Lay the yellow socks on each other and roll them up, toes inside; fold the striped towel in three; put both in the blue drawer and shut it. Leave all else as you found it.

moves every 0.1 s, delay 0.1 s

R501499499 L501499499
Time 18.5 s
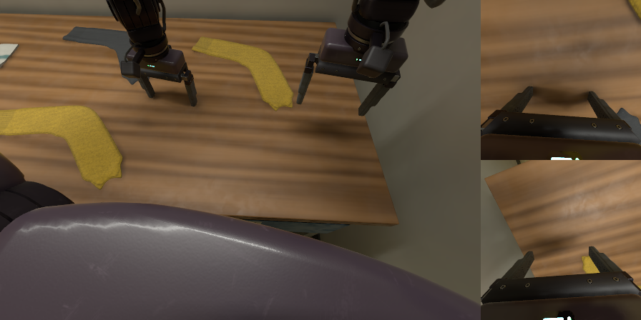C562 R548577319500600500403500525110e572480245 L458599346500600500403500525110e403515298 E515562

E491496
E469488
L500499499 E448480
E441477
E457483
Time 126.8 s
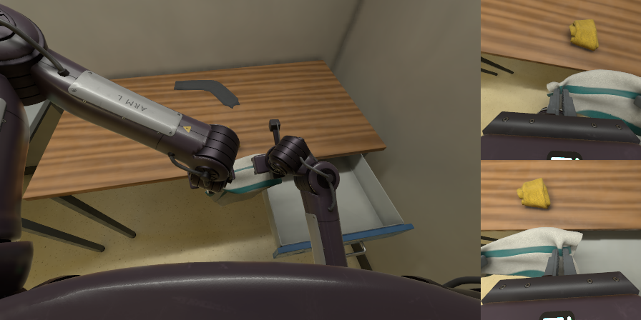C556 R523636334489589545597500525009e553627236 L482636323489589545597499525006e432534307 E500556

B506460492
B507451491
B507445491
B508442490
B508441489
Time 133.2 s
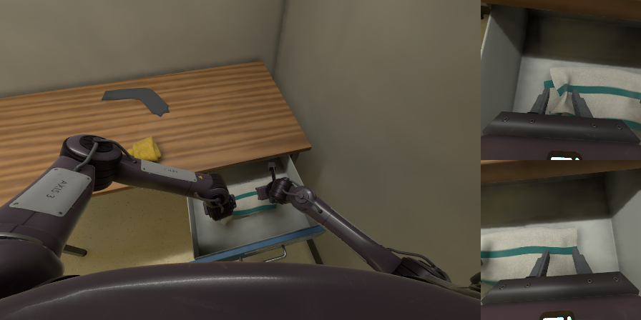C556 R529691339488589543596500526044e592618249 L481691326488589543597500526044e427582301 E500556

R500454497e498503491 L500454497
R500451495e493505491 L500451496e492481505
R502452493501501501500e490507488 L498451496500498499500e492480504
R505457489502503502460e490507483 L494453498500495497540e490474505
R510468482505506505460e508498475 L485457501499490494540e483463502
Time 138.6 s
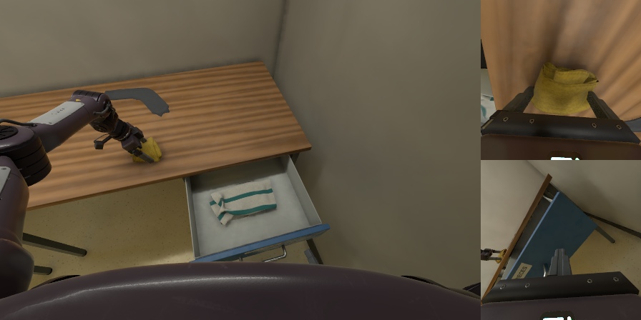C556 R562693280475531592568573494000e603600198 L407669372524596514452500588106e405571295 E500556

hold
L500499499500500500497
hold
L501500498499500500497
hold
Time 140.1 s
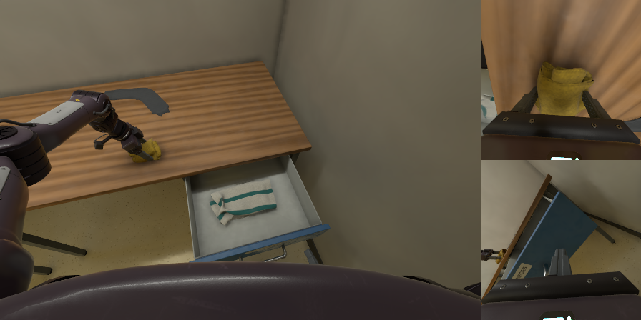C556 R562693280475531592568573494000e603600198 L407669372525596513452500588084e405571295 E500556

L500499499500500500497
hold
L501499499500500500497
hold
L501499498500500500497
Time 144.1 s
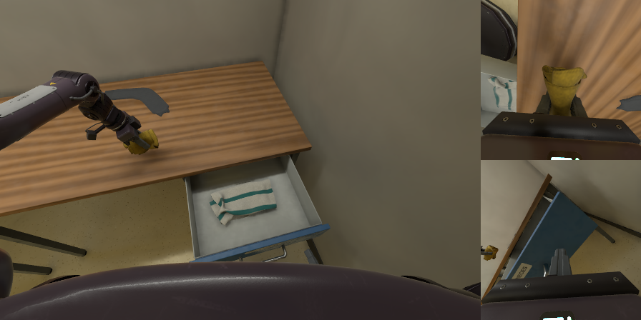C556 R562693280475531592568573494000e603600198 L417650366525596513454500589029e392561286 E500556

L544495474501503498497e489501488
L545496473501503498500e492503491
L545496473500503498497e495502493
L545497473500503498500
L546498473500503498500
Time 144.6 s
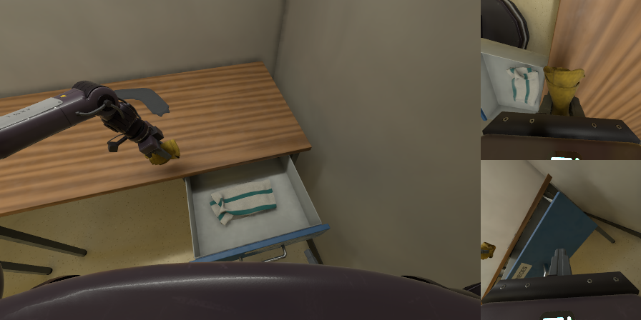C556 R562693280475531592568573494000e602601198 L442649352529595513459500591026e387562280 E500556

L545499473500503498500
L545499473501503498500
L545499473501503498500
L545500474501503498500e508504509
L545502473500503498500
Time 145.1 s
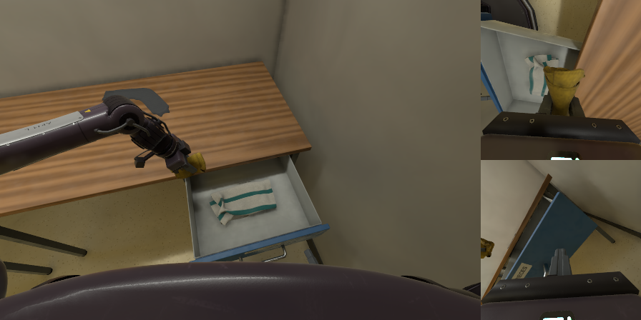C556 R562693280475531592568573494000e602601198 L467649337533594512464500593026e389565283 E500556

L545503473500503498500
L544503473501503498500
L544503474501503498500
L544504473501503498500
L544505473501503498500e523510517
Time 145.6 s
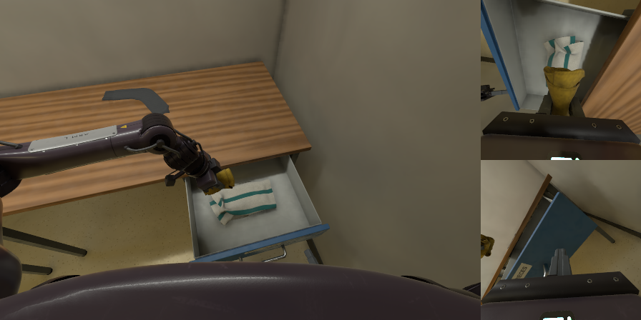C556 R562693280475531592568573494000e602600198 L491651323537592512469500595025e398572290 E500556

L544506473500503498500
L543506475501503498500
L541506475501503498500
L538505477501502498500
L528503482501501499497
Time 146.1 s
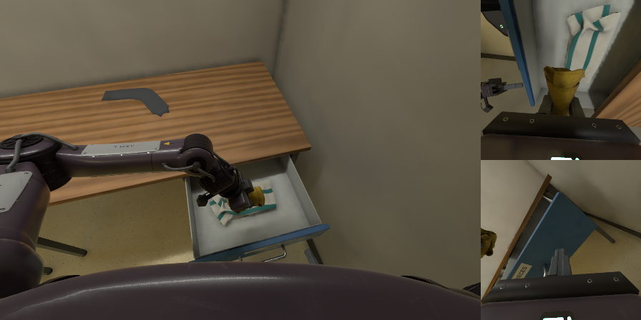C556 R562693280475531592568573494000e602600198 L513654310540591511473500596025e410577297 E500556

L517502488500501499496
L507501494500501499508
hold
L499499499
L499499499500500500508
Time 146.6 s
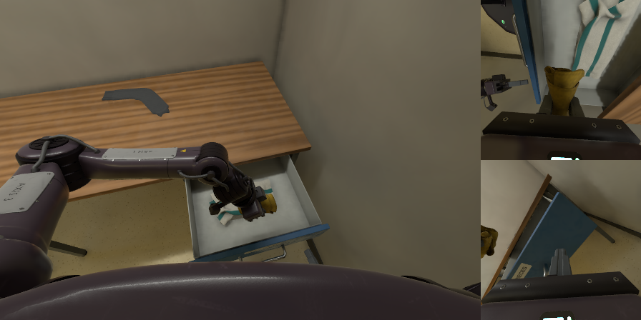C556 R562693280475531592568573494000e602600198 L520655306541591511474500597025e417581299 E500556

hold
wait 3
L498499500
hold
hold
hold
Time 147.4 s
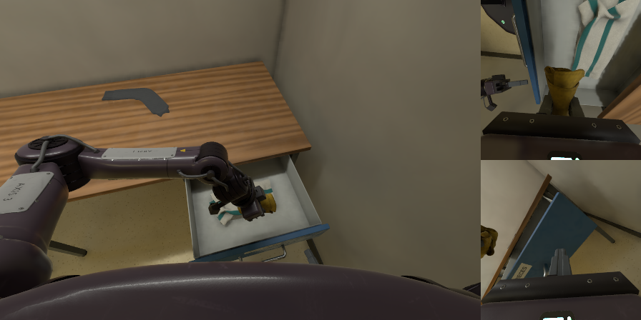C556 R562693280475531592568573494000e602600198 L519655307541591511474500597024e417581299 E500556

L499505499
L499512499e501502499
L499522498
L499530499
L499536499
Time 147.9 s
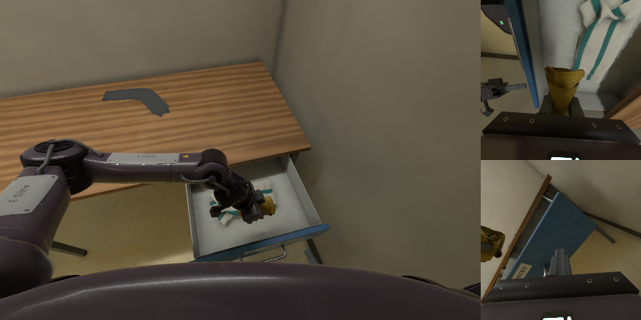C556 R562693280475531592568573494000e602601198 L519663306541591510474500597024e417583298 E500556

L499538499
L499539498e506514495
L499539499501501500500
L499538500
L499537499
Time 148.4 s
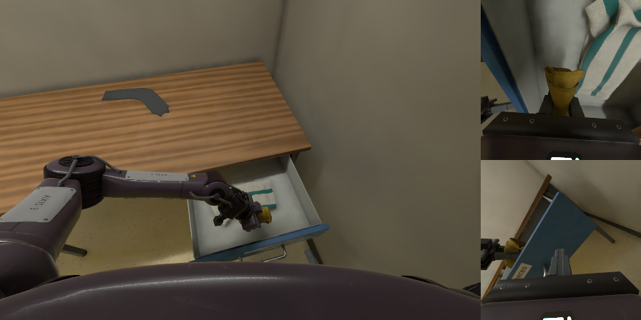C556 R562693280475531592568573494000e602600198 L519685307541591511475500597024e420591295 E500556

L499532498
L499527499
L499521499e509507498
L499516499
L500510500
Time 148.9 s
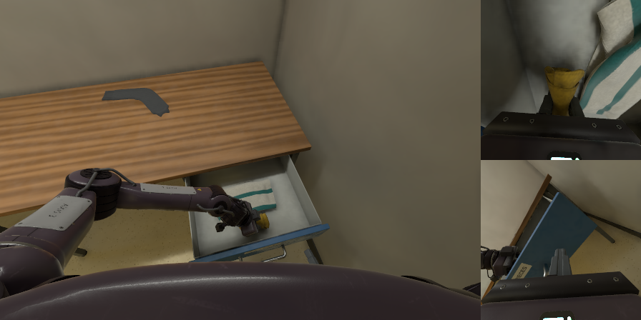C556 R562693280475531592568573494000e602600198 L519701306541591511475500597024e426598292 E500556

L499506499500500500540
L499502499500500500540
L499501499500500500540
L499500499500500500540
L499499499500500500540
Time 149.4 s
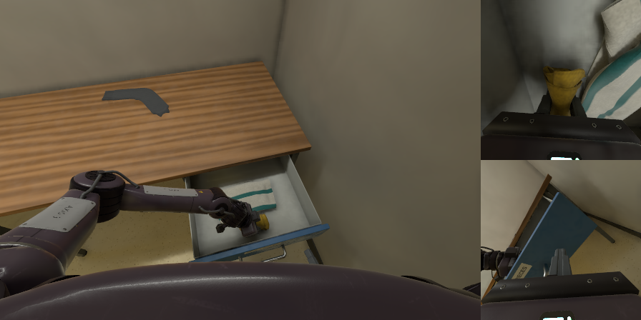C556 R562693280475531592568573494000e602600198 L519703306541591511475500597044e427599291 E500556

L499499499500500500531
hold
hold
L500499500
L500495500
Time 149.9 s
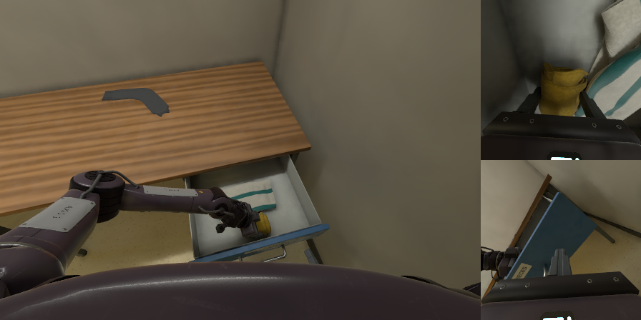C556 R562693280475531592568573494000e602600198 L519703306541591511475500597075e427599291 E500556

L499489499
L499481499
L499474500
L500471500e492487506
L499473499e493487506
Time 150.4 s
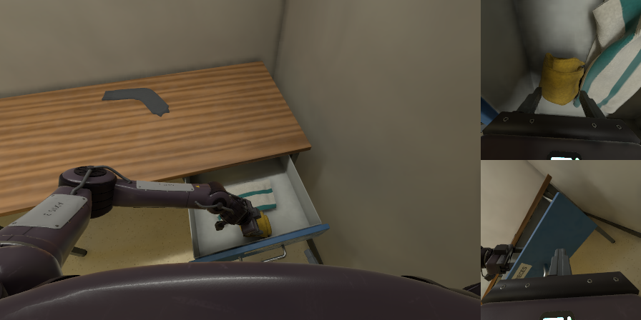C556 R562693280475531592568573494000e602600198 L519694306541591511475500597075e424597292 E500556

L499479499
L499487499
L500493499
hold
hold
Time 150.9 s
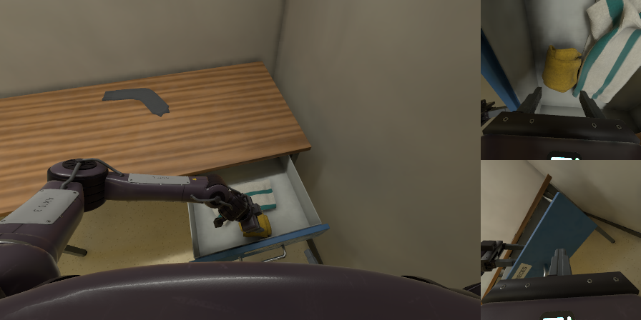C556 R562693280475531592568573494000e602601198 L519686306541591511475500597075e421593294 E500556

L496499500499500501460
L490499501499499503460
L483500503498499506460
L477501504497499508500
L473502505497498509460
L471503505497498510460
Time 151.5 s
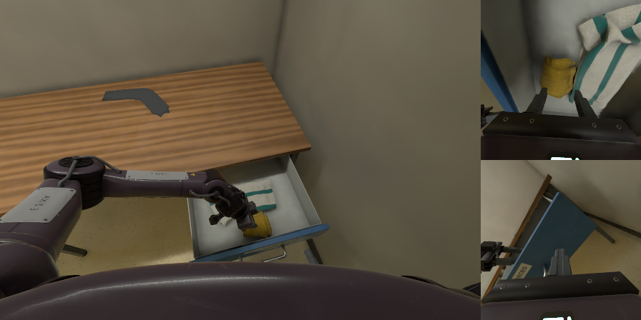C556 R562693280475531592568573494000e602601198 L511686308531595508473501596039e420590295 E500556

L470506505497498511465e502493506
L471509504497498511500
L471511504497498510500
L471513505497498510500
L474515504497498510500
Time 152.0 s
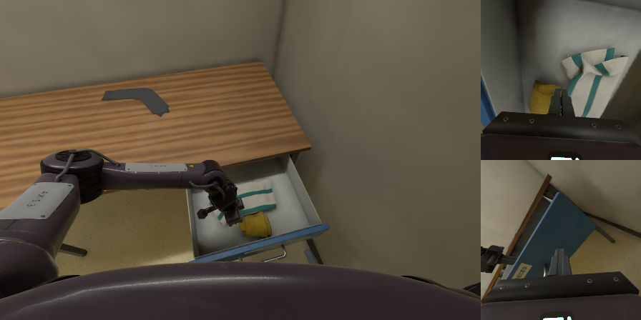C556 R562693280475531592568573494000e602600198 L495691311512599503469501595000e421589297 E500556

L479517503498498508500
L485517502499499505500
L491517500499500503500
L496516500
L499514500
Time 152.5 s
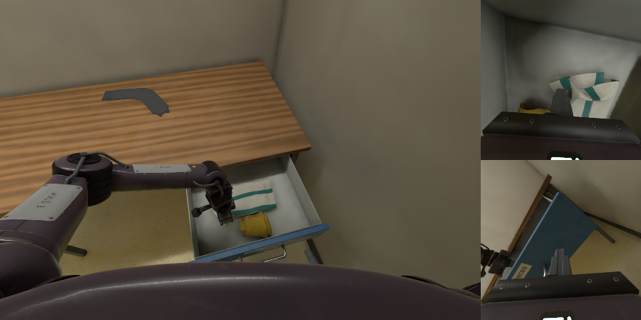C556 R562693280475531592568573494000e602600198 L487699312501600500467501594000e424591296 E500556

L500510499
L500506499
L499503499
hold
L499501499
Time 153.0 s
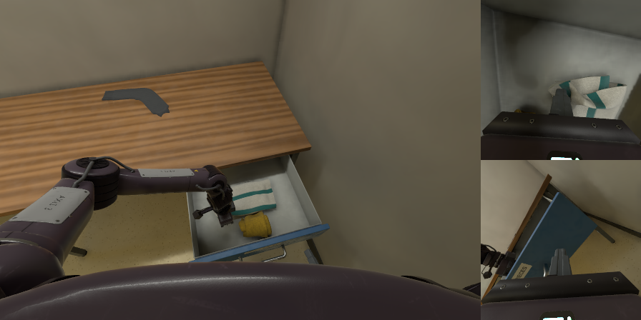C556 R562693280475531592568573494000e602600198 L487704313501600500467500594000e426593295 E500556

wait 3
L499501499
hold
L499502499
hold
hold
L496501497500504500500
L493501496500509500500
L492501496500511501500
